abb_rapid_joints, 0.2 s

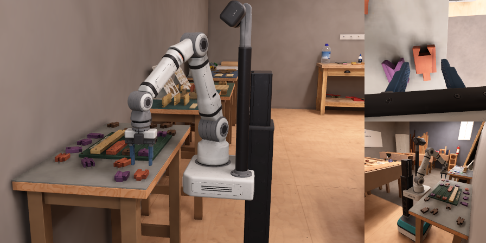R joints -62 17 110 0 53 150, 276 415 55, 0 0 -100, -100 -5 0, 54. Torso joints 388. Base. Camera -129 1768 505, 18 -96 -21, -98 -18 0
MoveAbsJ [-62.4,16.5,110.4,0.2,53.1,149.5], vmax, fine, tool0;
g_MoveTo 54.1;
Set_torso [387.7];
Set_base [0.0,0.0,0.0];

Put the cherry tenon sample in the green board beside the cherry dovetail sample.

MoveAbsJ [-62.3,18.5,112.0,0.2,49.6,149.5], vmax, fine, tool0;
